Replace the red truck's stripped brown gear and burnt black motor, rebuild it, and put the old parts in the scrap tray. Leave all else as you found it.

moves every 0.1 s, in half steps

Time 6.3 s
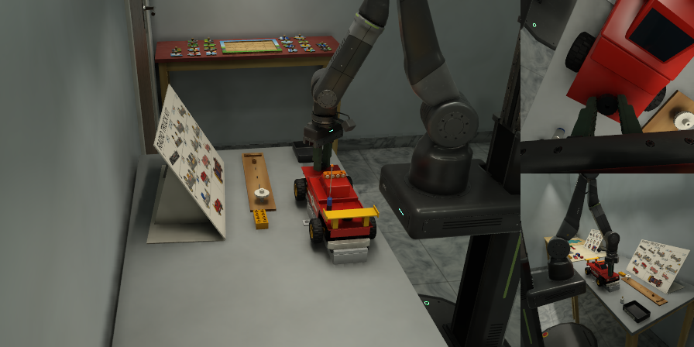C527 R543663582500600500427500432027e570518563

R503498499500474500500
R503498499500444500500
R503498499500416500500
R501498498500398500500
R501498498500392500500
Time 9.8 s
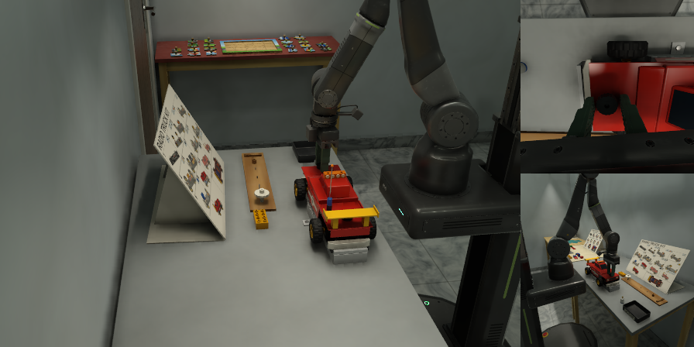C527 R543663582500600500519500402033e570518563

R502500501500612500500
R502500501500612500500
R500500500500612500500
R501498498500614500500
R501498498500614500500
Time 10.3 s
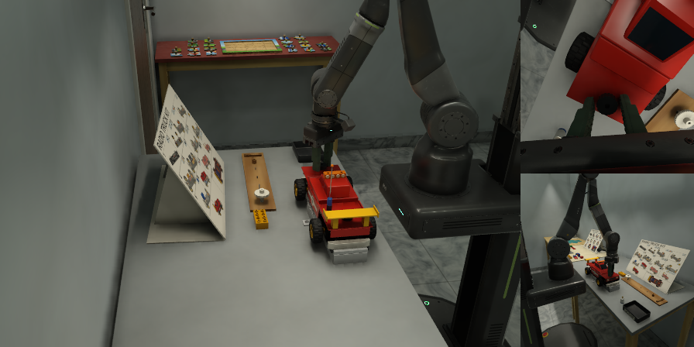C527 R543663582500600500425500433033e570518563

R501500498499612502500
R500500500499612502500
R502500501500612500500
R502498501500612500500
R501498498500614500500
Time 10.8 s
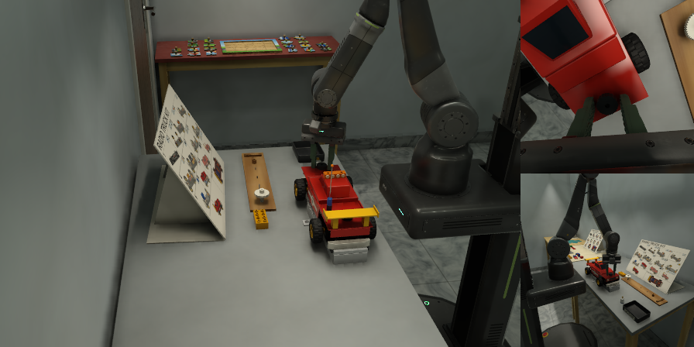C527 R543663582500600500408500540033e570518563

R501500498500614500500
R501500498500612500500
R502500501500604500489
R502498501500570500500
hold
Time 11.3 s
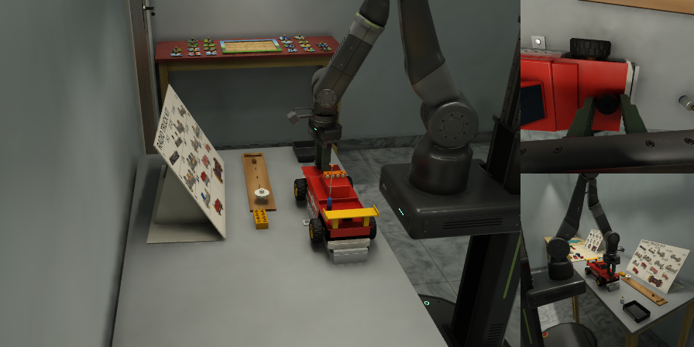C527 R543663582500600500473500596033e570518563

R501500498500482500500
R501500498500448500500
R501500498500418500500
R501500498500396500495
R501500498500388500500
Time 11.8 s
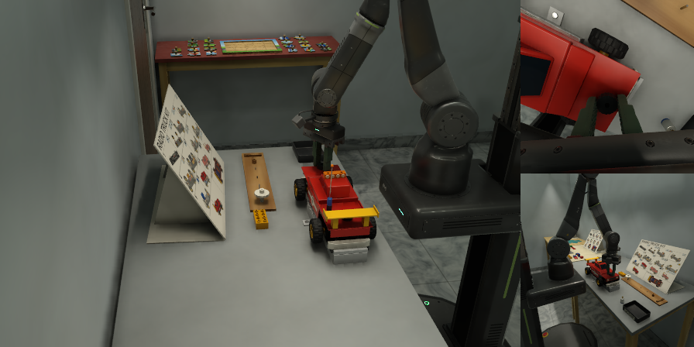C527 R543663582500600500430500572027e570518563

R501500498500388500500
R501500498500386500500
R501500498500386500500
R501500498500388500500
R502500496500388500500
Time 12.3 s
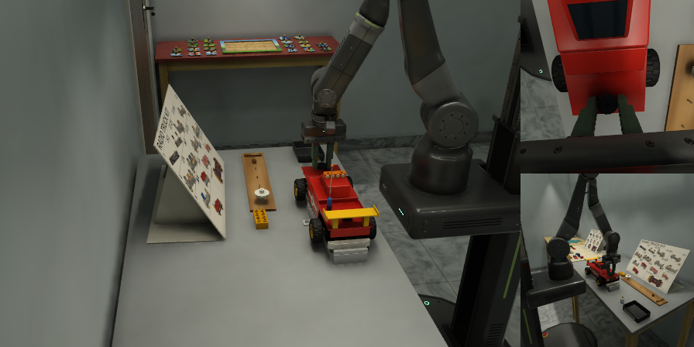C527 R543663582500600500403500477027e570518563

R504500497500386500500
R504500497500386500500
R504500497500388500500
R504500497500388500500
R503500499498386499500
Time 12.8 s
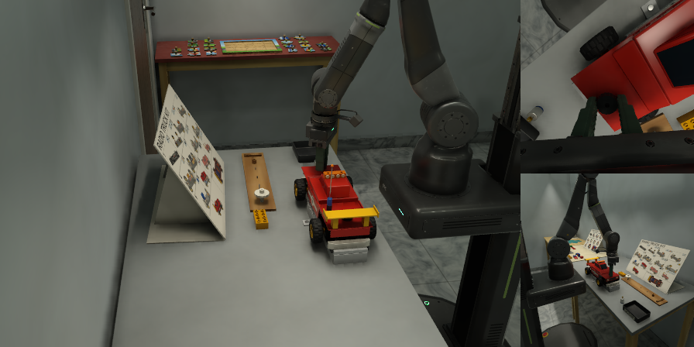C527 R543663582500600500471500404027e571518563

R503500499498386499500
R503500499500388500500
R503500499500388500500
R503500499500388500500
R503500499500386500500
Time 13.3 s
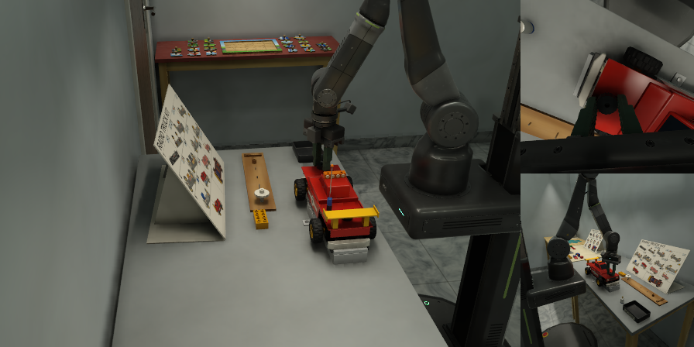C527 R543663582500600500559500420027e571518563

R503500499500386500500
R503500499500388500500
R503500499500388500500
R503500499500388500500
R503500499500386500500
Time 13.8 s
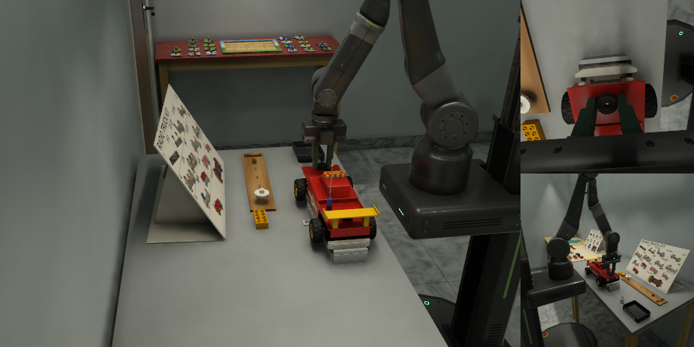C527 R543663582500600500598500520027e571518563

R502500501500386500500
R502500501500388500500
R500500500500394500510
R501500498500430500507
R501500498500468500500
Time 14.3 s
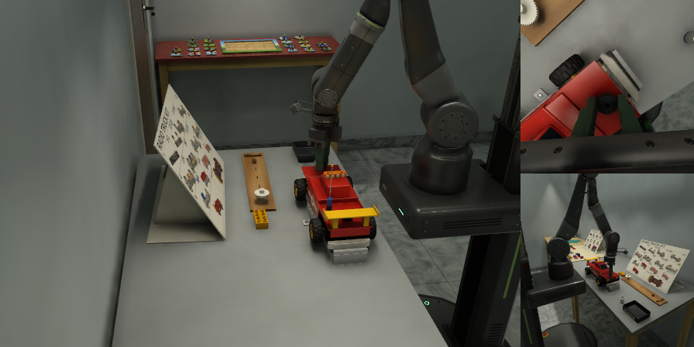C527 R543663582500600500546500589027e571518563

hold
R500498500500498500500
hold
hold
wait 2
R501500498500528500500
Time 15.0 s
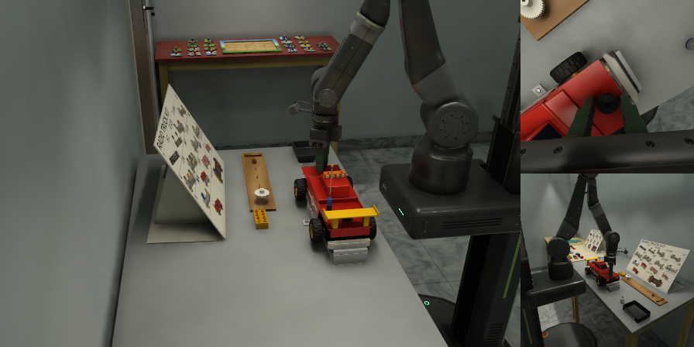C527 R543663582500600500539500592034e571518563

R501500498500558500500
R500500500500584500500
R502500501500602500500
R503500499500610500500
R501500498500612500500
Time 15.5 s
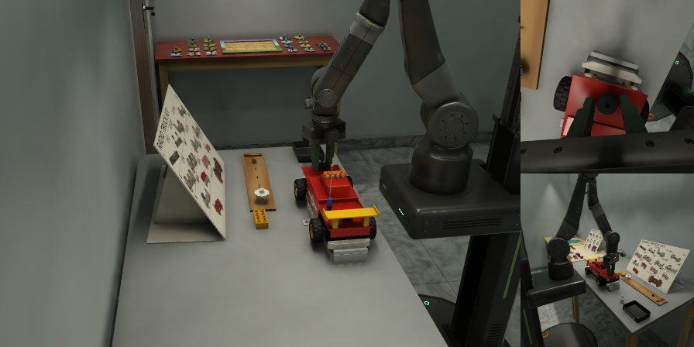C527 R543663582500600500593500538034e571518563

R500500500500614500500
R500500500500614500500
R503498499500612500500
R503498499501612498500
R500500500501612498500
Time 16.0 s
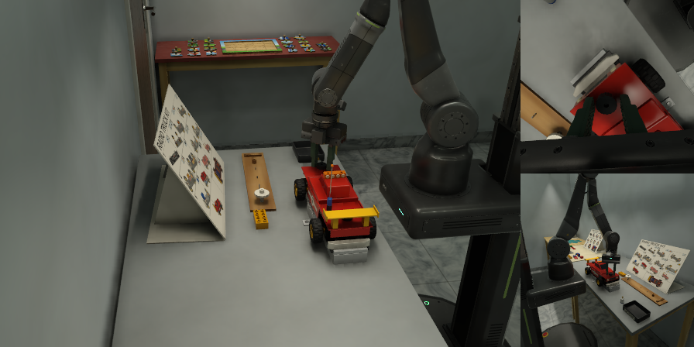C527 R543663582500600500585500448034e571518563

R500500500500612500500
R501500498502614501500
R503498499500614500500
R501500498500612500500
R500500500500612500500
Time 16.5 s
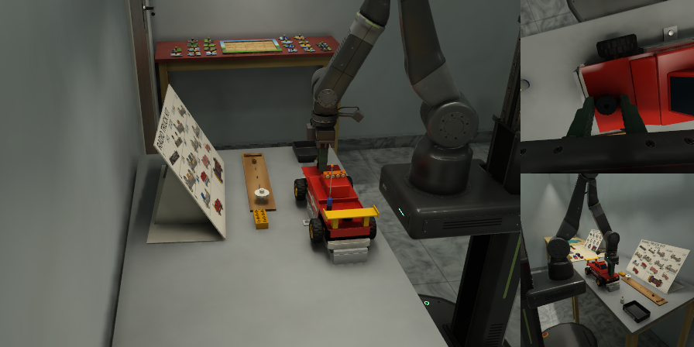C527 R543663582500600500488500401034e570518563

R500500500500612500500
R502498501500614500500
R503498499500614500500
R501500498500612500500
R500500500500612500500
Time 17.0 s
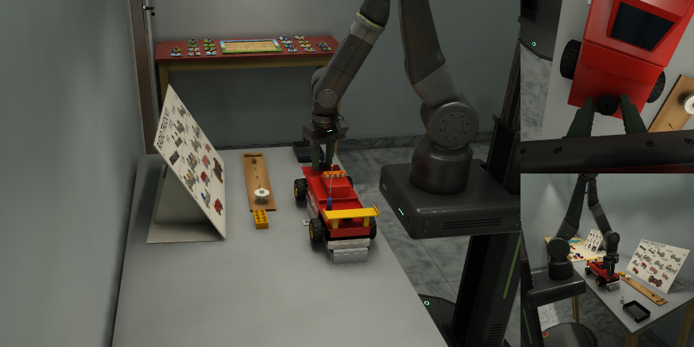C527 R543663582500600500408500460034e570518563

R500500500500612500500
R502498501502612501500
R501498498502612501500
R501500498500614500500
R502500501500614500500
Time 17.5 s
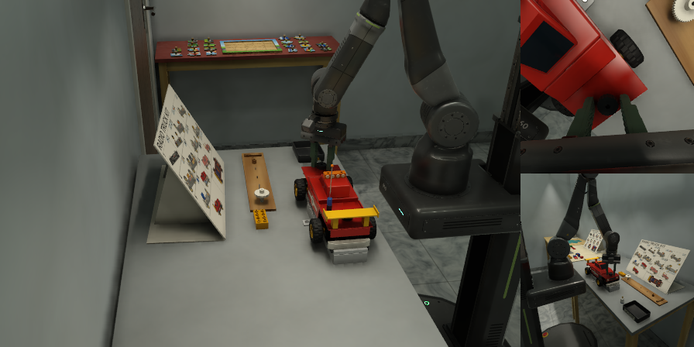C527 R543663582500600500413500549034e570518563

R502500501500612500500
R501498498500606500488
R501498498500570500500
hold
R503500499502482501500
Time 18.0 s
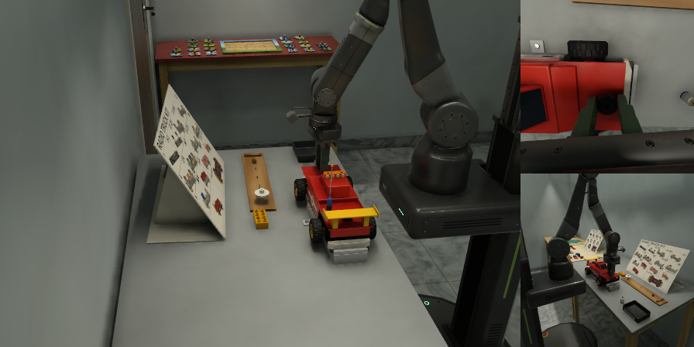C527 R543663582501600500478500598026e571518563

R501500498502448501500
R501500498500416500500
R501500498500396500500
R501500498500388500500
R501500498498388499500
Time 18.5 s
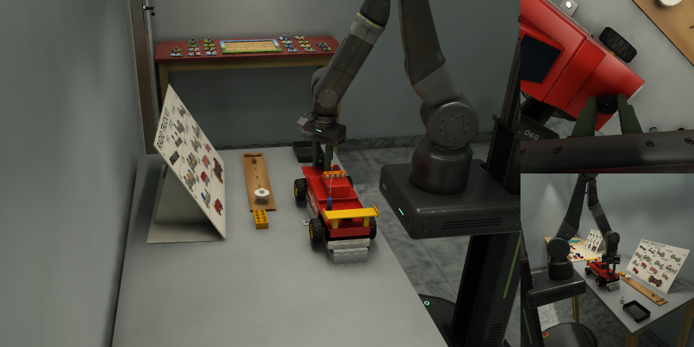C527 R543663582500600500417500556026e571518563

R501500498498386499500
R501500498500386500500
R501500498500388500500
R501500498500388500500
R501500498500388500500
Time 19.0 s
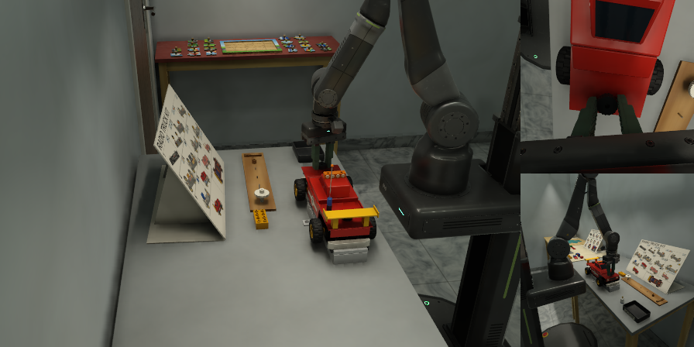C527 R543663582500600500406500467026e571518563

R501500498500386500500
R501500498500386500500
R501500498500388500500
R501500498500388500500
R501500498500386500500
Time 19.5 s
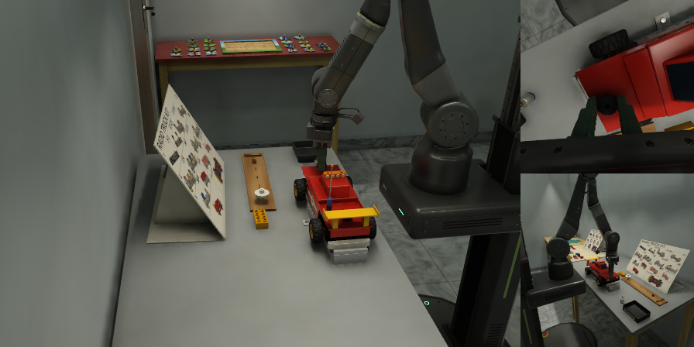C527 R543663582500600500480500402026e571518563

R501500498500386500500
R501500498500388500500
R501500498500388500500
R502500496500388500500
R502500496500388500500
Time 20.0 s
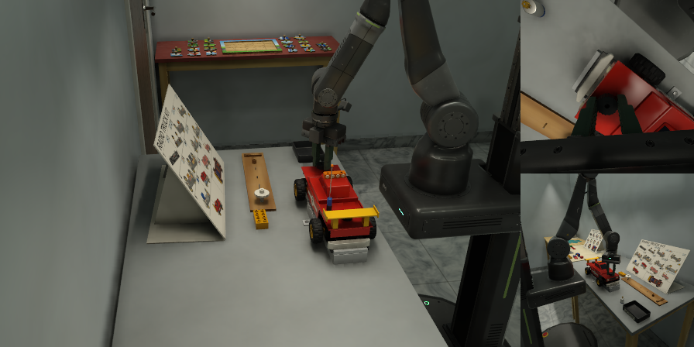C527 R543663582500600500575500434026e571518563

R502500496500386500500
R502500496500386500500
R502500496500388500500
R502500496500388500500
R502500496500388500500
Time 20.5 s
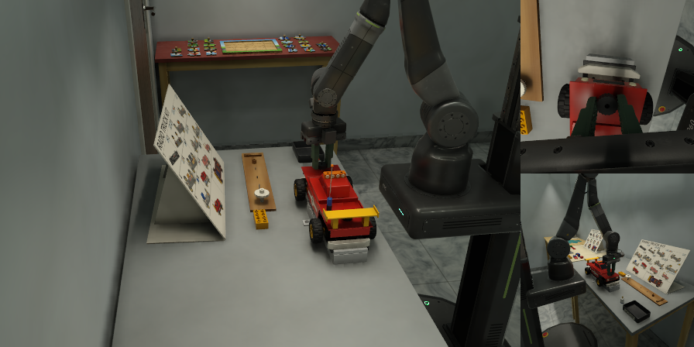C527 R542663582500600500592500540026e571518563

R504500497500388500500
R504500497500394500510
R504500497500428500507
R504500497500468500500
hold
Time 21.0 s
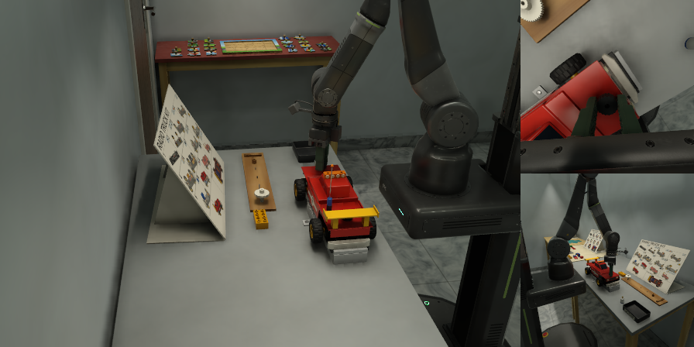C527 R542663582500600500540500592026e571518563

hold
R501500498500500500500
hold
hold
hold
R500498500500528500500
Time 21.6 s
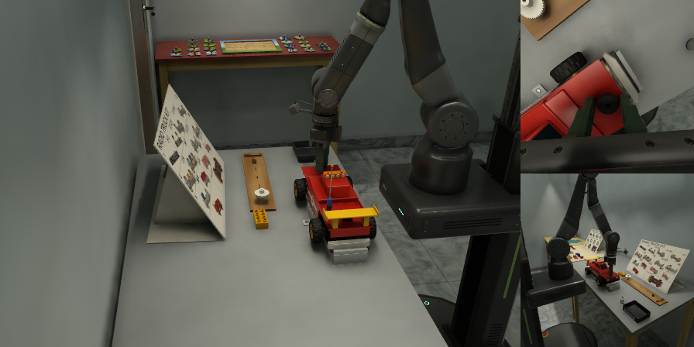C527 R543663582500600500539500592033e571518562

R500498500500558500500
R501500498500584500500
R501500498500602500500
R503500499500610500500
R502498501500612500500
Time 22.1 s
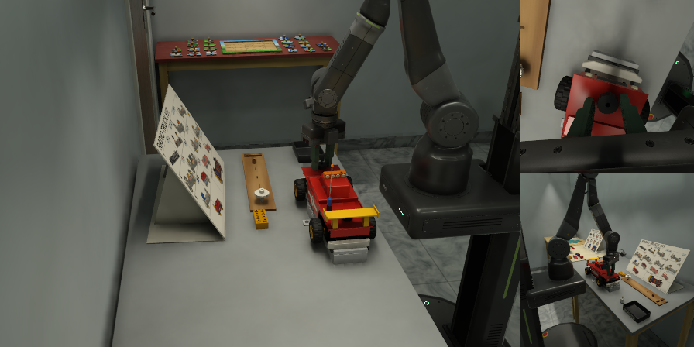C527 R543663582500600500593500538033e571518562

R502498501500614500500
R500500500500614500500
R501500498500612500500
R501500498500612500500
R500498500500612500500
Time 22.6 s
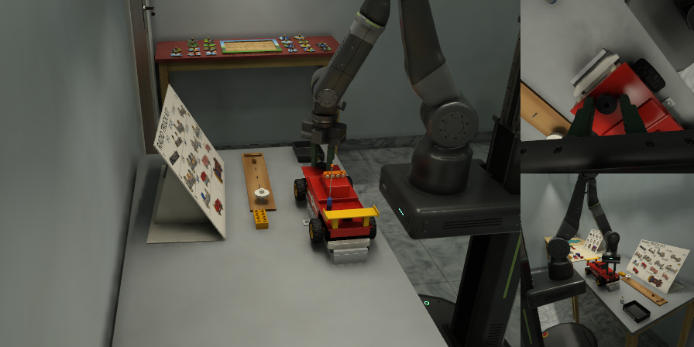C527 R543663582500600500585500448033e571518563

R500500500500612500500
R502500501500614500500
R503500499500614500500
R501498498500612500500
R501498498500612500500
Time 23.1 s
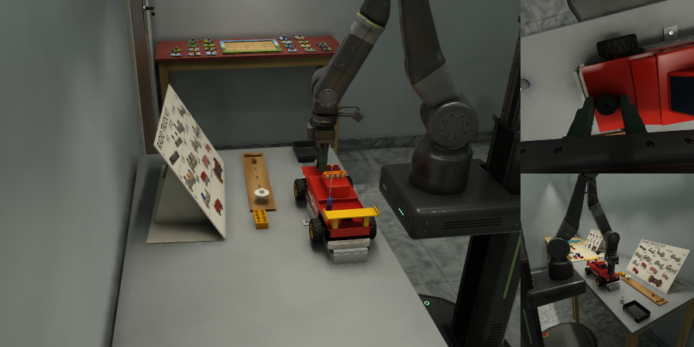C527 R543663582500600500488500401033e571518562

R500500500500612500500
R502500501500612500500
R502500501500614500500
R501498498500614500500
R501498498500612500500
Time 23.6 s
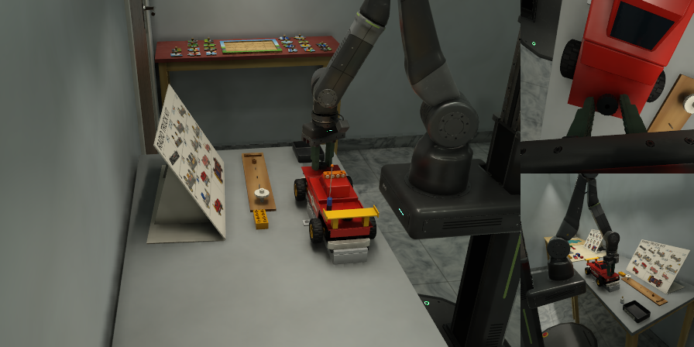C527 R543663582500600500408500460033e571518563

R501500498500612500500
R502500501500612500500
R500500500500612500500
R500498500502614501500
R501500498502614501500
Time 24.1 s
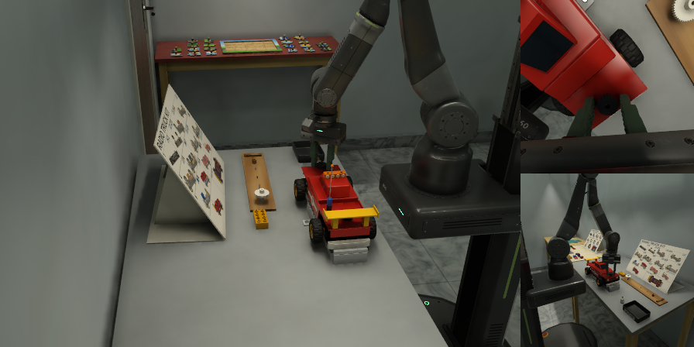C527 R543663582501600500413501550033e571518563

R503500499500612500500
R502500501500606500489
R500498500500570500500
hold
R501498498500482500500
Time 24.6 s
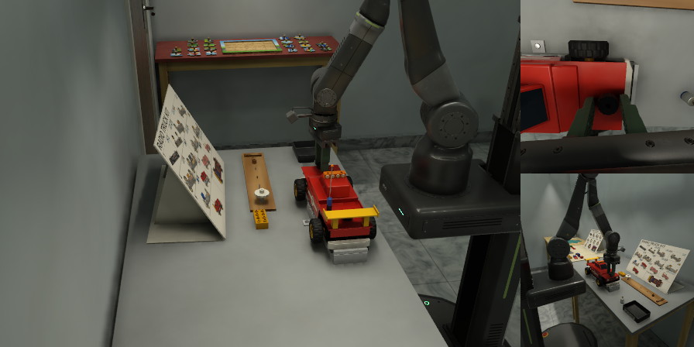C527 R543663582501600500478500598033e571518563

R502500501500448500500
R504500497499418502500
R501500498500396500500
R501500498500388500500
R501500498500386500500
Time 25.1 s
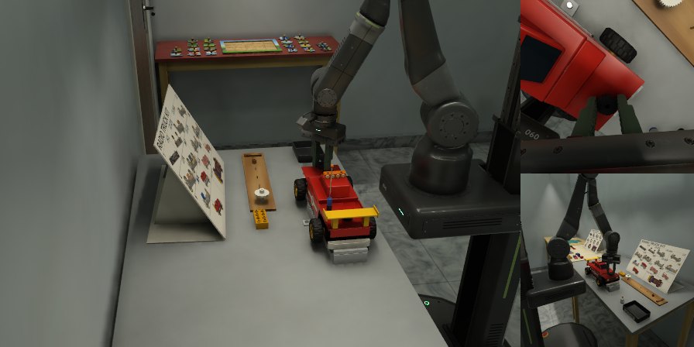C527 R543663582500600500417500556026e571518563

R503500499500388500500
R501500498500388500500
R501500498500388500500
R501500498500386500500
R501500498500386500500
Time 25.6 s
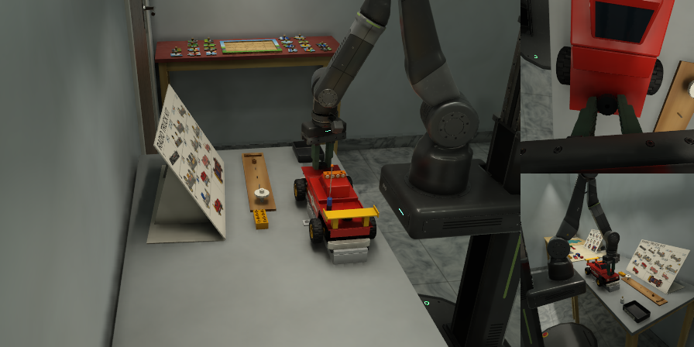C527 R543663582500600500406500467026e571518562

R501500498498386499500
R501500498498388499500
R501500498500388500500
R501500498500388500500
R501500498500386500500
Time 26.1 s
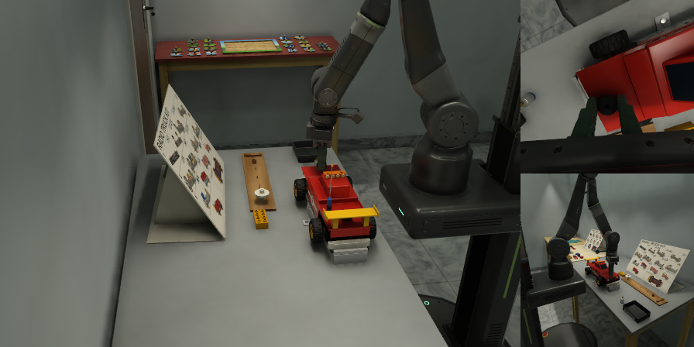C527 R543663582500600500491500400026e571518563

R501500498500386500500
R501500498500388500500
R499500497500388500500
R500500496500386500500
R502500496500386500500
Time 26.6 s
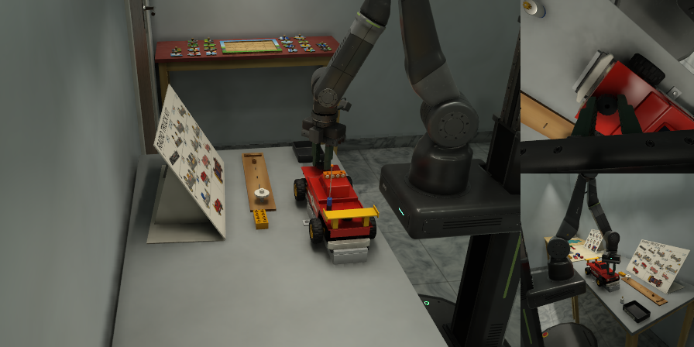C527 R543663582500600500581500442026e571518563

R502500496498388499500
R502500496498388499500
R502500496500386500500
R502500496500386500500
R502500496500388500500
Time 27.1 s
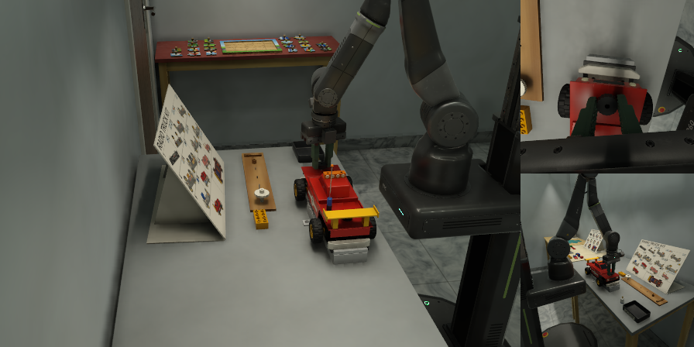C527 R542662582500600500591500541026e571518563

R502500496500388500500
R502500496500394500510
R504500497500430500507
R504500497500468500500
hold
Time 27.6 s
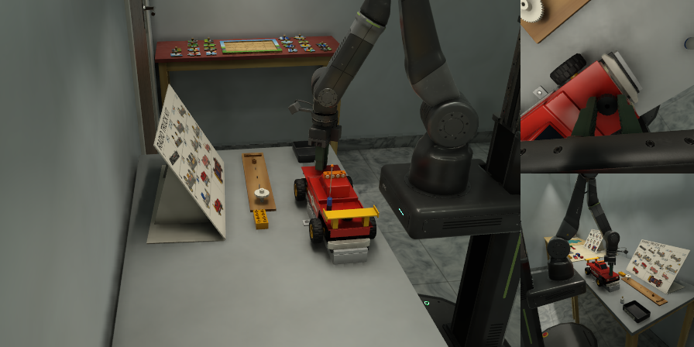C527 R542662582500600500540500592026e571518563

hold
hold
hold
hold
hold
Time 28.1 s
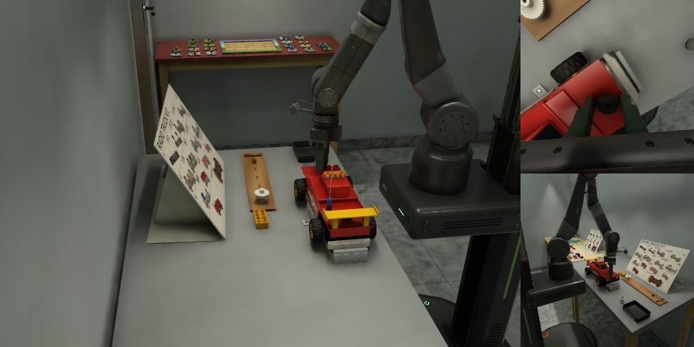C527 R543663582500600500540500592033e571518562

hold
hold
R501498498500526500500
R501498498500556500500
R500500500500584500500
R500500500500602500500
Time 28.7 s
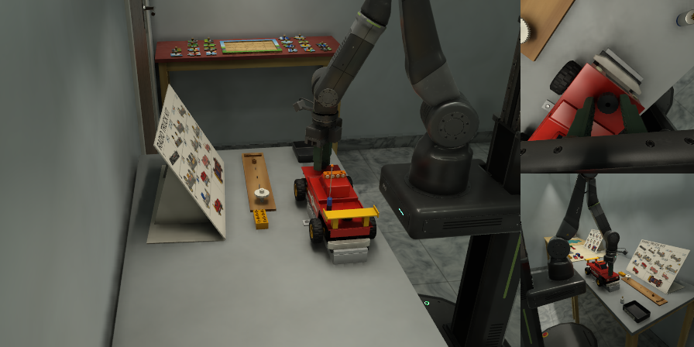C527 R543662582500600500570500571033e571518562

R500500500500612500500
R501498498500612500500
R503500499500612500500
R502500501500614500500
R500500500500614500500
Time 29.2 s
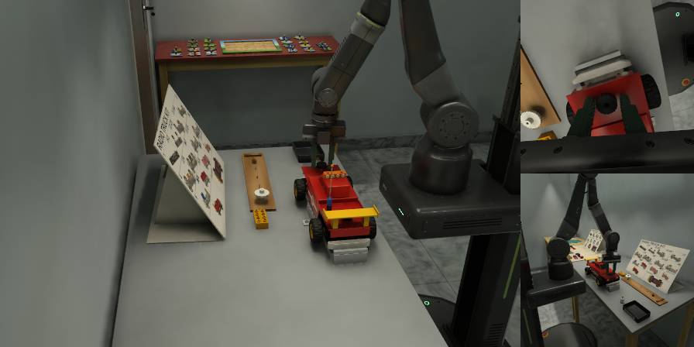C527 R543663582500600500597500477033e571518563

R500498500500612500500
R501498498500612500500
R503500499500612500500
R501500498500612500500
R500500500500614500500
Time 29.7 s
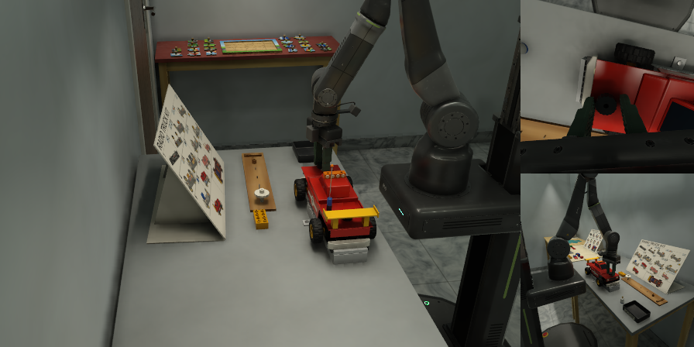C527 R543663582500600500530500404033e571518562

R500498500500614500500
R502500501500612500500
R503500499500612500500
R501500498500612500500
R501498498500612500500
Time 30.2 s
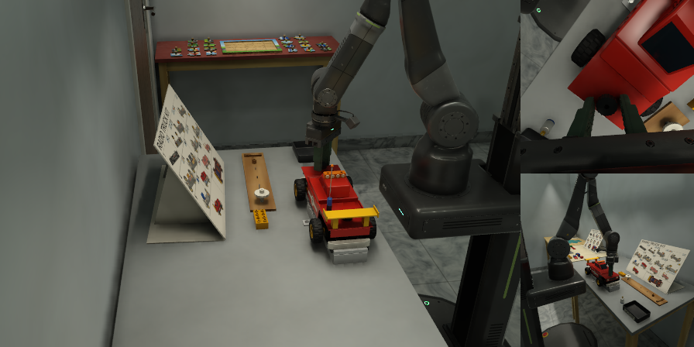C527 R543663582500600500433500426033e571518562

R500498500500614500500
R502500501500614500500
R502500501500612500500
R501500498500612500500
R501498498502612501500
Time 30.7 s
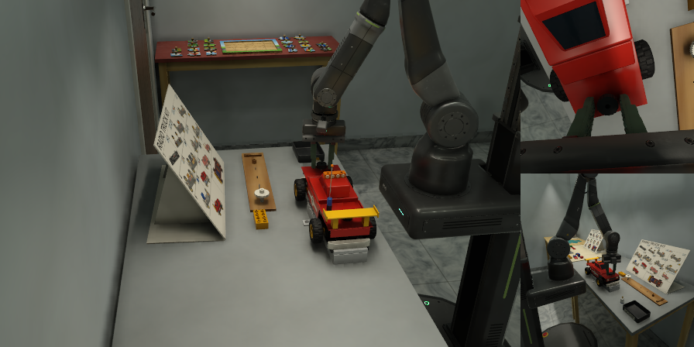C527 R543663582501600500401501510033e571518563

R500498500502612501500
R500500500500614500500
R500500500500614500500
R503500499500606500489
R503498499500570500500
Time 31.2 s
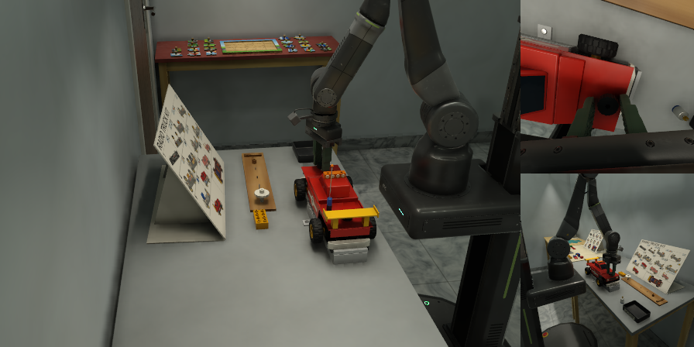C527 R542663582501600500458500591033e571518563

hold
R500500500502482501500
R500500500502448501500
R502500496500416500500
R501500498500396500500
